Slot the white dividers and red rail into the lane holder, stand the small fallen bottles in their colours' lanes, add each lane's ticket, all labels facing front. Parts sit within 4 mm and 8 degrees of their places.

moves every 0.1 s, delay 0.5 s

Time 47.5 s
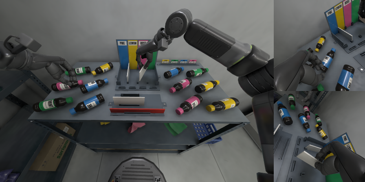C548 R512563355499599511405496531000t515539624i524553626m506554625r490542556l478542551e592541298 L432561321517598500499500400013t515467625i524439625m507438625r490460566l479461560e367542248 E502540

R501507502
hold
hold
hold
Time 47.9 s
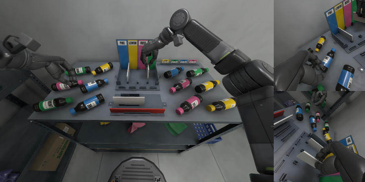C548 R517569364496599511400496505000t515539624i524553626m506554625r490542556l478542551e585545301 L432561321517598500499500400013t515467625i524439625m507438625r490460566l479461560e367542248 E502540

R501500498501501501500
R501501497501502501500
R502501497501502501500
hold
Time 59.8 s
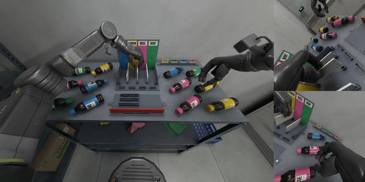C548 R571562320483598501502500600014t515533624i523561625m507561625r490540566l479539560e635543247 L502573366515598514401515503000t515461624i524446625m506446626r490457556l478458551e423549306 E502540

L499512499
L499512499499500500500
L499510499e500502500
L499507499
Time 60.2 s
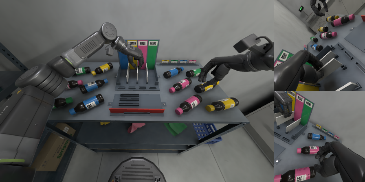C548 R571562320483598501501500600014t515533624i523561625m507561625r490540566l479539560e635543247 L502575367515598514401515503000t515461624i524446625m506446626r490457556l478458551e423550306 E502540

hold
L499500499
hold
hold
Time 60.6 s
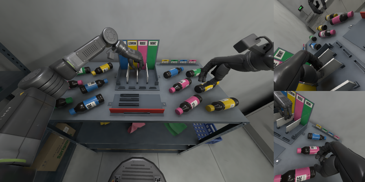C548 R571562320483598501501500600014t515533624i523561625m507561625r490540566l479539560e635543247 L502580367515598514401515503000t515461624i524446625m506446626r490457556l478458551e423553306 E502540

hold
R484503495500500499500 Lt501492498i499504499m500505498
R468507490500500498500 Lt500497499i500501499m500502499
R449512485500500496500 Lt500501500i500499500m500499500
R439515483501500495500 Li500498500m500498500
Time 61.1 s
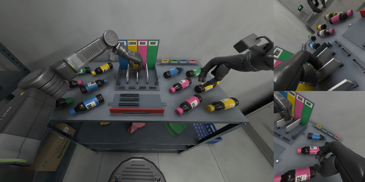C548 R571562320483598501501500600014t515533624i523561625m507561625r490540566l479539560e635543247 L502581367515598513401515503000t515461624i524446625m506446626r490457556l478458551e423552306 E502540

R433517481501500494500e469482557 Lt500502500i500498500m500498500
R431518480501500495500e459481562 L499497499t500502500i500497500m500497500
R432517480501500495500e448479564 L499487499t500506500i500494500m500494500r500501501l500501501
R432517480501500495500e437480564 L496475497500499500500t500504500r500501502
R433517480501500495500 L484471488498490501500r500502506l500501504
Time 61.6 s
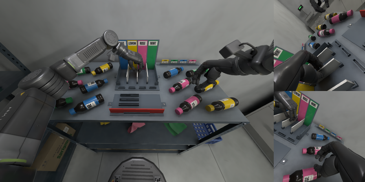C548 R559565317486599501502500600014t515533624i523561625m507561625r490540566l479539560e631540258 L502581367515598513401515503002t515462625i524445625m506445626r490457556l478458551e423552306 E502540

R433517480501500495500 L468472478496480502500r500501504l500501504
R442514482501500496500e428484538 L455479471494472502500r500503504l501502506
R454511485500500497500e441480522 L449485467493469501500r500501505l501501504
R474506491500500498500 L449490466492468500500l501501504
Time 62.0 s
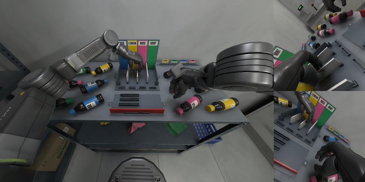C548 R535572310493600502501498600014t515533624i523561625m507561625r490540566l479539560e613533281 L502579367515598513401515503010t515466625i524441625m506441626r490457556l478459551e423551306 E502540

L450491466492467500500
L452493467492467499500r500500502
L451492468492467499500
L450491468493468498500
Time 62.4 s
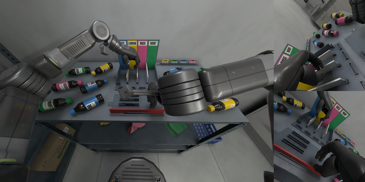C548 R512578303499600503501497600014t515533624i523561625m507561625r490540566l479539560e586526297 L490570359510599511403512477014t515467625i524439625m506438626r490460562l478461556e405545297 E502540

L449491467493468497500
L450491467493468496500
L450491467493467496500
L449491467494467496500
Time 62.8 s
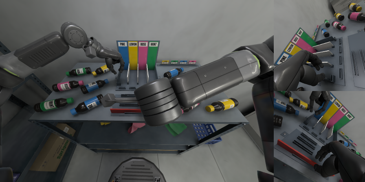C547 R508580302500600503501497600014t515533624i523561625m507561625r490540566l479539560e583525298 L471568347507600506422509438014t515467625i524438625m506438626r490460566l479461559e387542283 E502540

L451491468495468496500
L457492472496473496500
L468494478497479496500
L482496487498488498500
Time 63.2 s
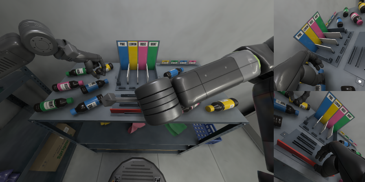C547 R508580302500600503501497600014t515533624i523561625m507561625r490540566l479539560e583525298 L452566335510599500454505411014t515467625i524438625m506438626r490460566l479461559e375542266 E502540

hold
L500498499499499500500
hold
hold
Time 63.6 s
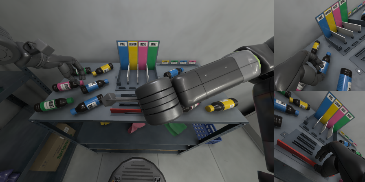C547 R508580302500600503501497600014t515533624i523561625m507561625r490540566l479539560e583525298 L436563325516599500488502401014t515467625i524438625m506438626r490460566l479461559e369543253 E502540

L501499499
hold
R502499499 L503499500
hold
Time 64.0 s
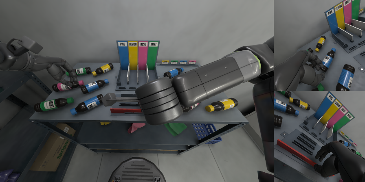C547 R508580302500600503501497600014t515533624i523561625m507561625r490540566l479539560e583525298 L431562322518598500499500400014t515467625i524438625m506438626r490460566l479461559e367544249 E502540

hold
L501499499
hold
hold
Lt500502500i500498501m500501499
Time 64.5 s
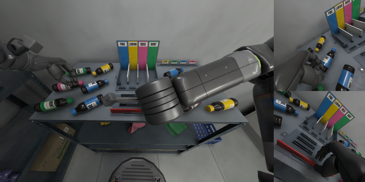C547 R508580302500600503501497600014t515533624i523561625m507561625r490540566l479539560e584525298 L432562322518598500499500400014t515467625i524438625m506438626r490460566l479461559e368544249 E502540

Lt500511502i499487503m499508492
Lt499526502i497472502m499518475
Lt500537500i494464499m500515462
Lt500534497i495469496m501508464
Lt501522496i494482496m501501475
Lm500500487
Lm500501493
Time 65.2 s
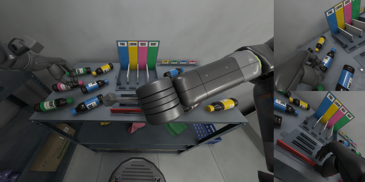C547 R508580302500600503501497600014t515533624i523561625m507561625r490540566l479539560e584525298 L432563322518598500499500400017t515470625i524435627m506441624r490460566l479461559e368544249 E502540

hold
R502502500 L496501505500499501500t500495501i499505501
R502507500e500501500 L486504516501497502500t500489501i500511501
R502512500e500500501 L475509530501495504500t500487501i500512500e501500504
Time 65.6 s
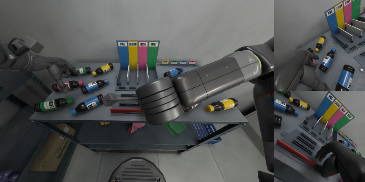C547 R508580302500600503501497600014t515533624i523561625m507561625r490540566l479539560e584525298 L432563322518598500499500400069t515510624i517396625m506456579r490460566l479461559e368544249 E502540

R501514500e499506503 L464513542501493505500t500487500
R500512499 L458514549501492505500t500488500i500508499e503498512
R501512499 L456517551501491505500t500487500i500511500
R501506499 L456515553501491506500t500487500i500514500
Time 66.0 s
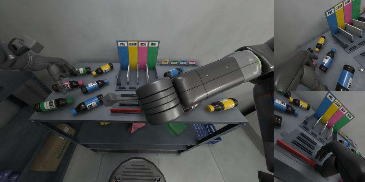C547 R508581303500600503501497600014t515533624i523561625m507561625r490540566l479539560e584526298 L431563324517598500500500400066t515509624i515400626m506457574r490460566l479461559e368544250 E502540

L456516552501490506500t500498500i500502500
L455516552501490506500t500495500i500505500m500500498r500499498l500500499
L456516552501490506500t500499500m500499500r500499500l500499500
L459514548501492506500t500497500
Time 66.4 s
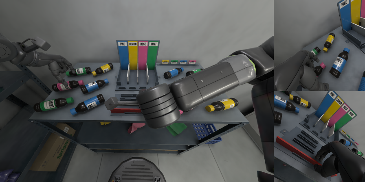C548 R508585302500600503501497600014t515533624i523561625m507561625r490540566l479539560e583527299 L417567339512599501508500400043t515493624i515413625m506457574r490460566l479461559e369544254 E502540

L467512540501493505500t500496500i500503500m500500501r500500501l500500501e515497526
L478507526501495504500i500503500e511497518
R501499499 L489502513t500499500i500501500
Lt500498500i500502500
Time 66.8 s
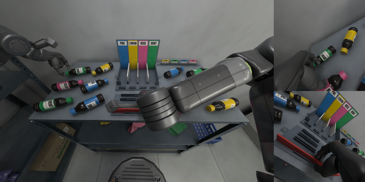C548 R509586302500600503501497600014t515533624i523561625m507561625r490540566l479539560e583528299 L402573356506600503519502402033t515486624i515420625m506457574r490460566l479461559e372544261 E502540

Lt500499500i499500500
hold
hold
hold
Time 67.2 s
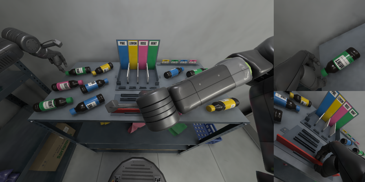C548 R509586302500600503501497600014t515533624i523561625m507561625r490540566l479539560e583528299 L388578371500600503528503404026t515482624i516425625m506456574r490459566l479461560e377543270 E502540

R501500499t500505500i500496500m500495500
R501501499
Rm500495500
Rt500504500i500496500m500495500
Rt500504500i500496500m500495500
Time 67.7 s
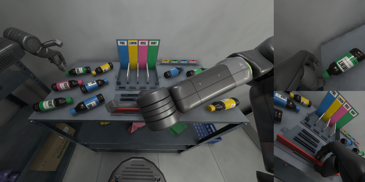C548 R509586302500600503501497600014t515533624i523561625m507561625r490540566l479539560e583528299 L387578372499600503528504404024t515480624i515426625m506457574r490459566l479461560e378543271 E502540

Rt500504500i500496500m500495500
Rt500499499i500496500m500500499
Rt500503499i500498500m499498499
Rt500508498m499496498r500500499l500500499
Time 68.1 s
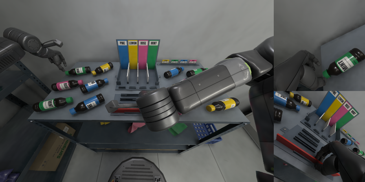C548 R509587302500600503501497600004t515537624i524557625m507555625r490540566l479539560e583528299 L387578372499600503528504404024t515480624i515426625m506457574r490459566l479461560e378543271 E502540

Rt501513497i499498499m499494498r500500497l500500497
Rt501513496i499497498m500494497l501500497
Ri499496498m500493497r500500497
Ri499495498r500500497l501501497
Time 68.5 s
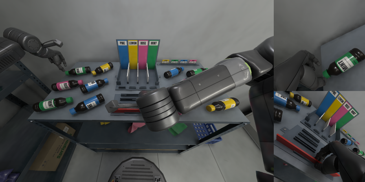C548 R509587302500600503501497600002t515537625i524553626m507554626r490540566l479539560e583528299 L387578372499600503528504404024t515480624i515426625m506457574r490459566l479461560e378543271 E502540

R501497499501500501500
R501492499r500500497
R501486499r500500497l500500498
R501481499500500500500
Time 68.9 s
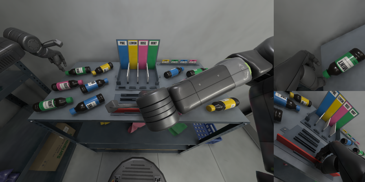C548 R509587302500600503501497600000t515539625i524554625m507554626r490540563l479539557e583528299 L387578372499600503528504404024t515480624i515426625m506457574r490459566l479461560e378543271 E502540

R501477505r500501497l500500498
R501473514
R502474529
R502480544500501500500r499501499l500501499e510497495
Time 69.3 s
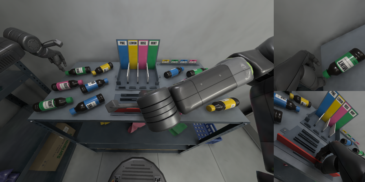C548 R509585302500600504501496600000t515539625i524554625m507554626r490540560l479540554e583527298 L387578372499600503528504404024t515480624i515426625m506457574r490459566l479461560e378543271 E502540

R502487555e508503498
R502490559501502500500e501504501
R501491559501502500500r500502499l500501499e498506503
R501491560e494504504
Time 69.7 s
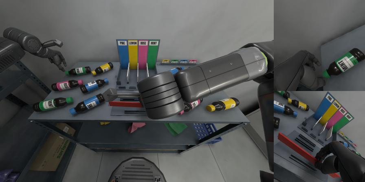C548 R509576307500600504501496600000t515539625i524554625m507553626r491540557l479540553e586524296 L387578372499600504528504404024t515480624i515426625m506457574r490459566l479461560e378543271 E502540

R501498552501501501500
R501510538
R501519522
R501522509501501500500
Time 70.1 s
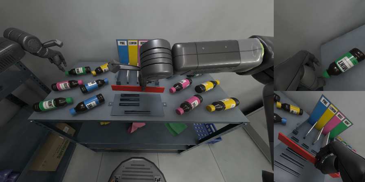C548 R509572325500600503503497600000t515539625i524554625m507553626r490541557l478541552e588525296 L387578373499600503528504404024t515480624i515426625m506457574r490459566l479461560e378544271 E502540

R501515501
hold
hold
R501499499
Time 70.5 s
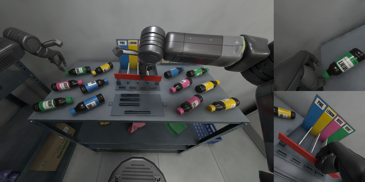C548 R509574344500600503504497600000t515539625i524554625m507553626r490543556l478542551e586528298 L387578372499600503528504404024t515480624i515426625m506457574r490459566l479461560e378543271 E502540

hold
R501499500500499500500
R501499503501497500500
R501500507501495500500
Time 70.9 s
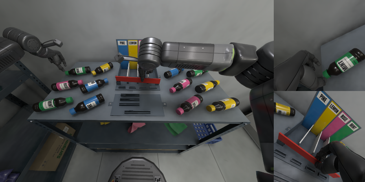C548 R509578345500600504505496600000t515539625i524554625m507553626r490543556l478542551e586531299 L387578372499600504528504404024t515480624i515426625m506457574r490459566l479461560e378543271 E502540

R502500509501494500500
R502500509501494500500
R502499505
R501499502
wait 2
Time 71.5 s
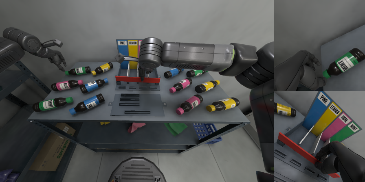C548 R509578346500600505502495600000t515539625i524554625m507553626r490543556l478542551e586531298 L387578372499600503528504404024t515480624i515426625m506457574r490459566l479461560e378543271 E502540

hold
R501500498501500501500
R501501498
R501503498
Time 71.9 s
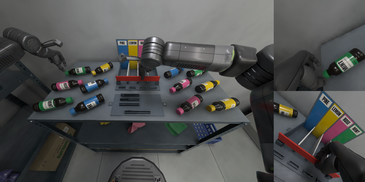C548 R509579349500600506497494600000t515539625i524554625m507553626r490543556l478542551e587532298 L387578372499600503528504404024t515480624i515426625m506457574r490459566l479461560e378543271 E502540

R501503499
R501506499
R501508499
R501511498e499503501
R501511498
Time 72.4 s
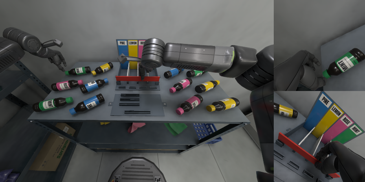C548 R509579349499600506497494600000t515539625i524554625m507553626r490543556l478542551e587533298 L387578372499600503528504404024t515480624i515426625m506457574r490459566l479461560e378543271 E502540

R501510499
R501508499
R501504499
hold
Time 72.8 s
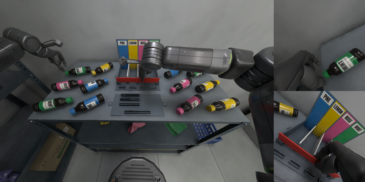C548 R509583349499600506497494600000t515539625i524554625m507553626r490543556l478542551e588534299 L387578372499600503528504404024t515480624i515426625m506457574r490459566l479461560e378543271 E502540

hold
R501500499t500508498m499495498
Rt500503499i500499499m500498499
Rt500499500i500501500m500501500
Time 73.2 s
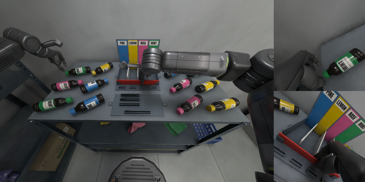C548 R509586349499600506497494600000t515539625i524554625m507553626r490543556l478542551e588535299 L387578372499600503528504404024t515480624i515426625m506457574r490459566l479461560e378543271 E502540

Rt500499500i500502500
Rt500498500i500502500m500502500
R501497499t500498500i500503500m500503500
R501488499t500494499i500505500m500508499r500499501l500499501
R502476498m500506499r500497503l501498503
R508463496t500496500r500498506l501498505
R516456492500500501500t500499500r500499504e513479489
R531455486499500503500r500500503e529481481
R544459480498501504500m499500500r500500502l500500502e540486475
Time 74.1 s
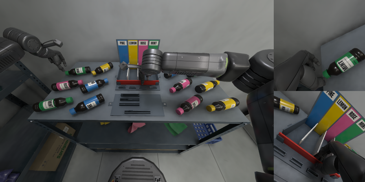C548 R509586349499600506497494600006t515536625i524558625m507557626r490543556l478542551e588535299 L387578372499600503528504404024t515480624i515426625m506457574r490459566l479461560e378543271 E502540

R553463476498501504500r500500502e547491468
R556466474498501504500r500500502l500500502
R557473474498501504500r500500502l500500502
R559479473498501505500r500500502
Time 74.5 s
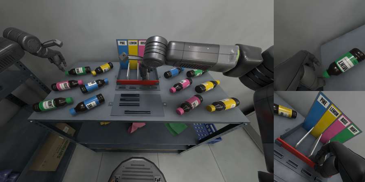C548 R511575348499600506497494600015t515532624i524561625m507562625r490540561l479539555e590531297 L387578372499600503528504404024t515480624i515426625m506457574r490459566l479461560e378543271 E502540

R561490472498501505500r500500502
R563499471498501505500l501500501e546520446
R563508471498501504500e542522441
R560512472498501504500
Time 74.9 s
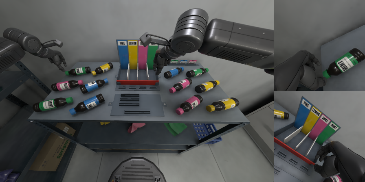C548 R531560339493600504498496600014t515532624i524561625m506562625r490540563l478539558e611527282 L387578372499600503528504404024t515480624i515426625m506457574r490459566l479461560e377543271 E502540

R551513476498501503500
R539510482498501503500
R522505490
R509502495
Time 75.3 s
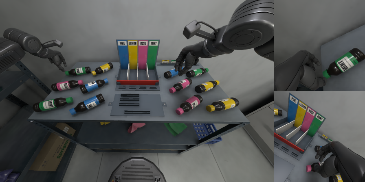C548 R553557329487599502500498600014t515532624i524561625m506562625r490540566l479539559e628534262 L387579373499600503528504404024t515480624i515426625m506457574r490459566l479461560e377544271 E502540

hold
hold
hold
Rt500499501i500502501m500499500
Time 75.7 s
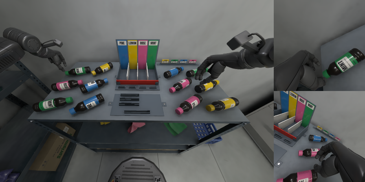C548 R571561321482598501501500600014t515532624i524561625m506562625r490540566l479539560e636541246 L387578373499600504528504404024t515480624i515426625m506457574r490459566l479461560e377543271 E502540

Rt499490502i499513503m500494496
Rt499474502i497528502m499482476
Rt500464500i494536499m500484461
Rt501466497i495532496m500490461
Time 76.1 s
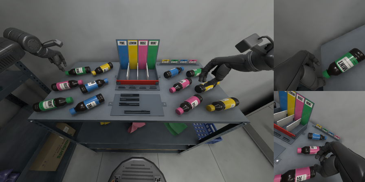C548 R572562320482598500501500600014t515532624i524561625m506562625r490540566l479539560e636541245 L387578373499600503528504404024t515480624i515426625m506457574r490459566l479461560e377543271 E502540

Rt501478496i494519496m501499474
Rm501500487
Rm500500493
hold
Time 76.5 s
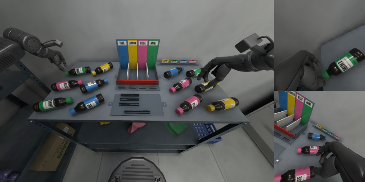C548 R572562320482598500501500600041t514510627i521587628m505545603r490540566l479539560e636541245 L387578373499600503528504404024t515480624i515426625m506457574r490459566l479461560e377543271 E502540

R496502502501497499500t500510501i500495501m500500499
R488508507501491497500t500516501i500489501
R478516514501483495500t500516501i500488500
R469522519502477493500t500514500
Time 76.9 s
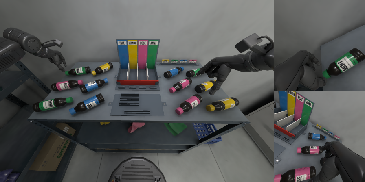C548 R572562320482598500501500600070t515489623i516604624m506544576r490540566l479539560e636541245 L387578373499600503528504404024t515480624i515426625m506457574r490459566l479461560e377543271 E502540

R463525522504474493500t500514500i500492499
R461527523505472493500t500514500i500489500
R465524520505474493500t500506500i500486500e485502532
R471520516504479495500t500503500i500489500e486499526
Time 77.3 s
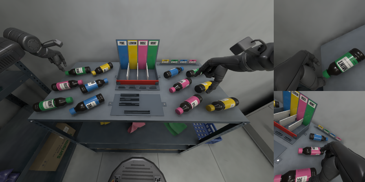C548 R569564322485599500494499600055t515500624i516595627m506544574r490540566l479539560e636541247 L387578373499600504528504404024t515480624i515426625m506457574r490459566l479461560e377543271 E502540

R481512510504486497500t500501500i500495500e490501517
R491505505502493499500i500497500e495500508
Rt500498500i499500500e498501503
Rt500503500i500495500m500500499r500500499l500500499
